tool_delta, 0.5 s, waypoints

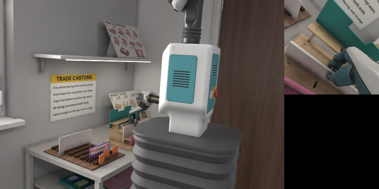R -26 452 1671, 2 100 5, -89 -1 46, 0, tips 14 39 125, 23 55 125, 4 54 125, -10 43 55, -22 42 50. Base. Camera 575, 1 15 99, 100 -6 0

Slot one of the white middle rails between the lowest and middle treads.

R502499515500500500499t503525489i498488495m500487493r500499500l500500500 B500500500
